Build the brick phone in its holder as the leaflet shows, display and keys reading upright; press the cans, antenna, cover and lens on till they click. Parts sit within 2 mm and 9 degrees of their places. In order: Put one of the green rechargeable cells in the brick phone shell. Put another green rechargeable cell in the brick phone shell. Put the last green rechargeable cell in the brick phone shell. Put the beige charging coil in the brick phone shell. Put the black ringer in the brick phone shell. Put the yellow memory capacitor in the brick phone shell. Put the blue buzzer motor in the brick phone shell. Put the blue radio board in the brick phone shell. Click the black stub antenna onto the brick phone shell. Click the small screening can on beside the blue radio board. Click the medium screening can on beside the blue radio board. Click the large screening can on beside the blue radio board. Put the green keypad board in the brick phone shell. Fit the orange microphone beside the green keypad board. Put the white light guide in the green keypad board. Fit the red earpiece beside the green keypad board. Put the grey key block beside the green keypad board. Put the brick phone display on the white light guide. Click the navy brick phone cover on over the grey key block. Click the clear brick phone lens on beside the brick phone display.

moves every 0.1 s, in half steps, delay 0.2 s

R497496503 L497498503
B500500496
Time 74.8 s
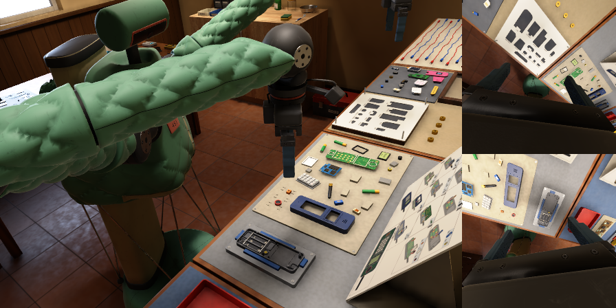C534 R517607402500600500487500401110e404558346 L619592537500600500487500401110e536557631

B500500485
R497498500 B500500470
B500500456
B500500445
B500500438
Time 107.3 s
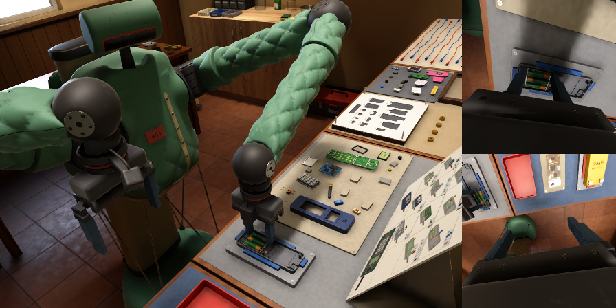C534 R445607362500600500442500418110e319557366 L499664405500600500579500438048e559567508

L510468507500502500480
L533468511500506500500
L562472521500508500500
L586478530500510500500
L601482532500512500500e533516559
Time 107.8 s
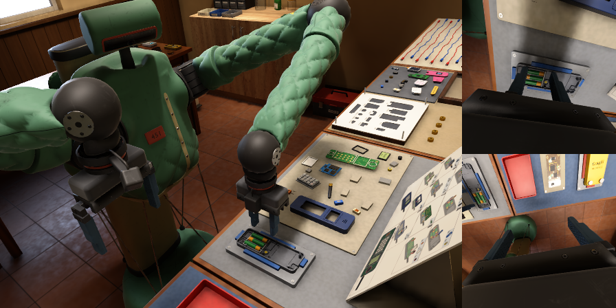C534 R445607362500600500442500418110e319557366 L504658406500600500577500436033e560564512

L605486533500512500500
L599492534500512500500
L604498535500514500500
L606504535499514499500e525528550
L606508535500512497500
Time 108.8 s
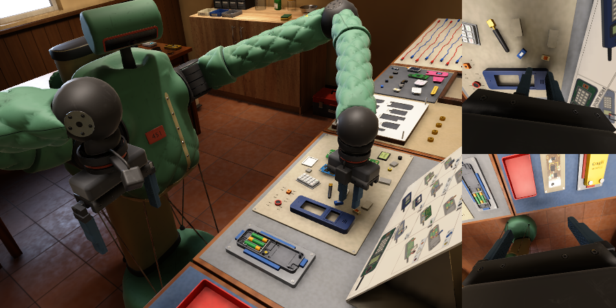C534 R445607362500600500442500418110e318558365 L560659422500600500560500420028e576577545

hold
hold
hold
hold
L499512501e499506483
L499526501
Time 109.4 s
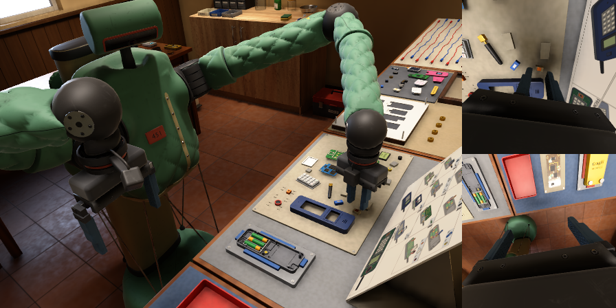C534 R445607362500600500442500418110e318558365 L563661423500600500559500419028e577579547

L497524503
L500514503
L500506503
hold
hold
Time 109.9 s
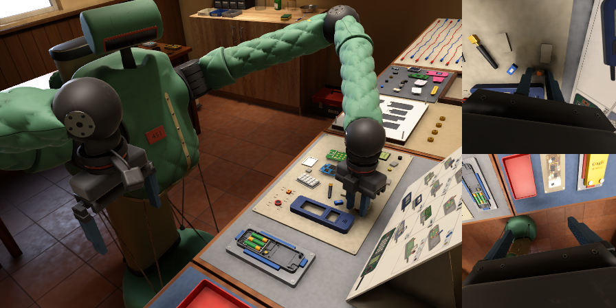C534 R445607362500600500442500418110e318558365 L563667423500600500559500419028e577580545

hold
hold
L500496503500500500487
hold
hold
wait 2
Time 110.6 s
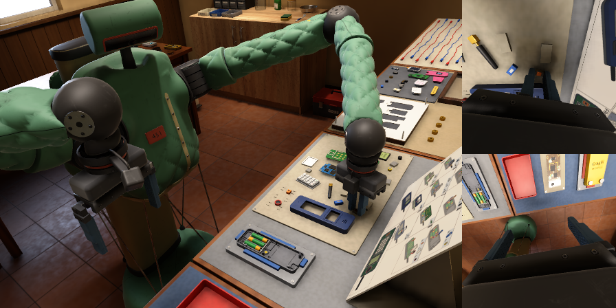C534 R445607362500600500442500418110e318558365 L563667423500600500559500419017e577580545

L499492501500500500496
L499484501
L500474503
L494466503500502500500
L474464498500514500500
L449468491500528500500
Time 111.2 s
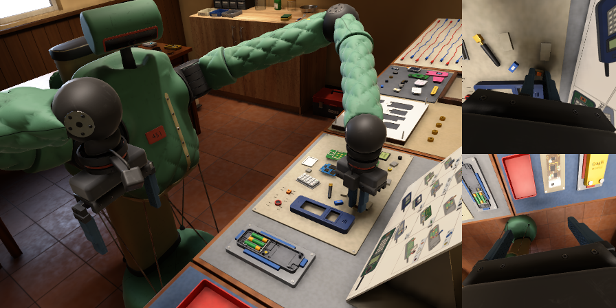C534 R445607362500600500442500418110e318558365 L562663423500600500559500419017e577579546

L419472485500544500500e491492462
L394476479500556500500e488492451
L384480478500560500500e486496441
L383486477500560500500e487506437
L384492478501560501500e486506433
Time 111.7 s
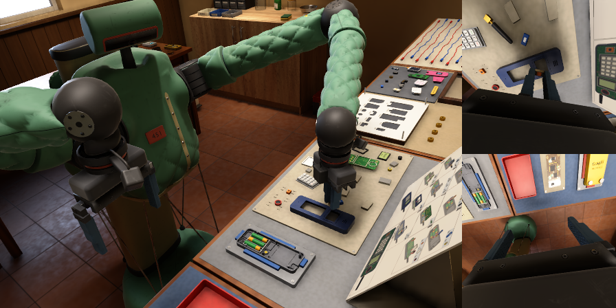C534 R445607362500600500442500418110e318558365 L539655418501600500519500402017e573574538

L386496480500560503500e483508430
L381500479499560501500
L384504478500558500500
L396508481500554500500
L414510484499544501500
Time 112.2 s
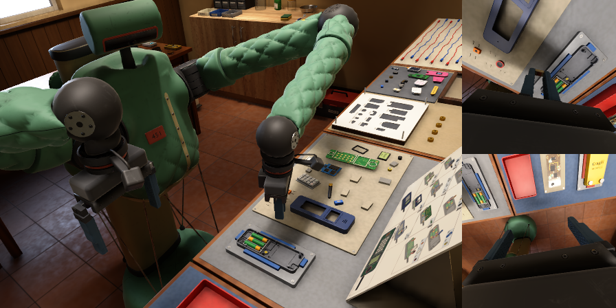C534 R445607362500600500442500418110e319558366 L507655412500600500462500407017e568575520

L441510490499532501500e485516454
L464512497499520501500e489510468
L482506499500510500500e495512479
Le498510487
L500498503
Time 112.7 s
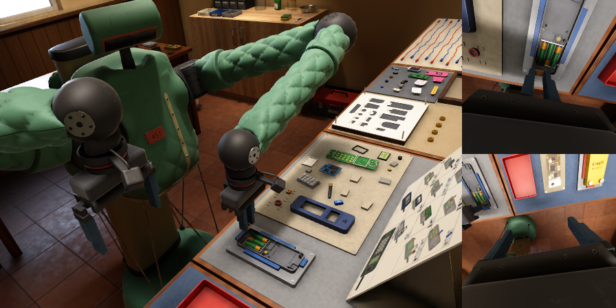C534 R445607362500600500442500418110e319557366 L492659409500600500439500421017e564577510

hold
L500500503
L501508501500500503500
L501518501
L501520501
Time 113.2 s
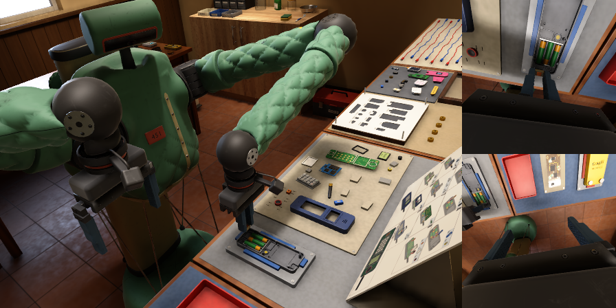C534 R445607362500600500442500418110e319557366 L492660409499600500438500421017e565578509

L501516501
L500510503
L497506503
hold
hold
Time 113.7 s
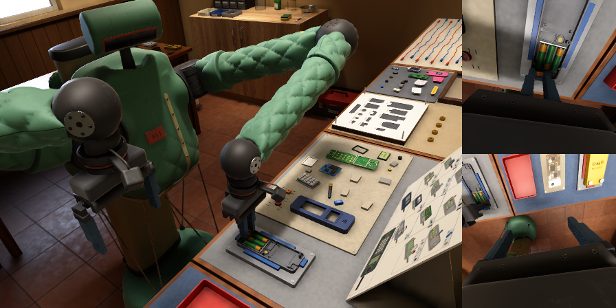C534 R445607362500600500442500418110e319558366 L492664409499600500438499421017e565581509

hold
L500500503500500500510
L500500503500500500505
hold
hold
hold
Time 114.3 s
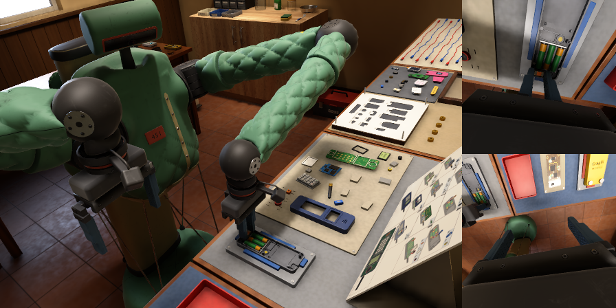C534 R445607362500600500442500418110e319557366 L492664409499600500438500421027e565581508

hold
L499496501
L499492501
L500484503
L500474503
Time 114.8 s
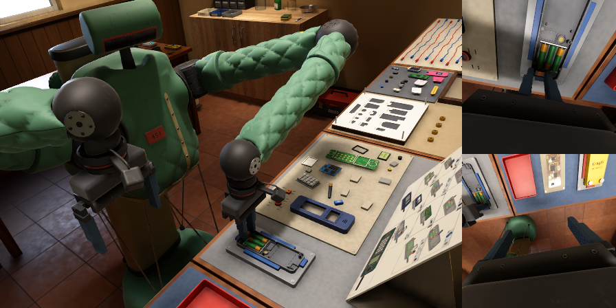C534 R445607362500600500442500418110e319558366 L492664409499600501438500421022e565581508

L512472511
L534476522500498500500
L561480540500496500500e522496553
L585482553499494499500e530498576
L598482562499494499500e534506590
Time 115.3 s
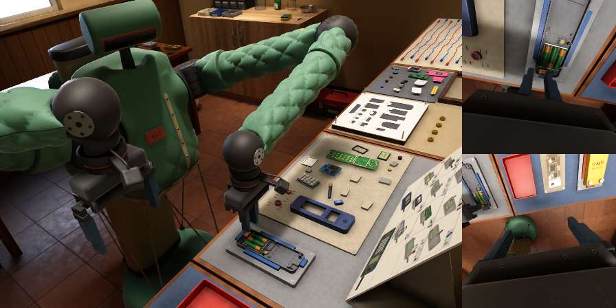C534 R445607362500600500442500418110e319557366 L495659411499600501439500421022e567579513

L599486563500494500500e531512591
L599488560500494500500e525512585
L601492562501494499500e524516587
L598494562501494499500e519518583
L602494563500492500500e515518584
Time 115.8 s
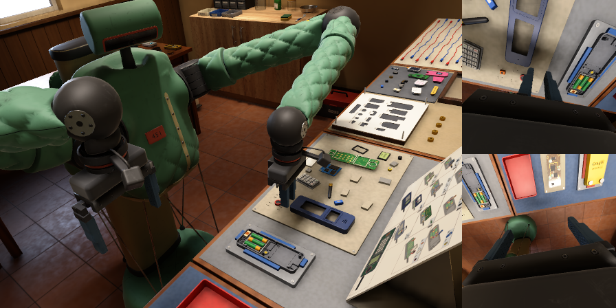C534 R445607362500600500442500418110e319558365 L522655426499600500443499418022e576579539

L601494562500494500500e512518582
L599496563501494499500e509518573
L602498563501492499500e508522575
L599498560500494500500e503520568
L601500562500494500500e502520566
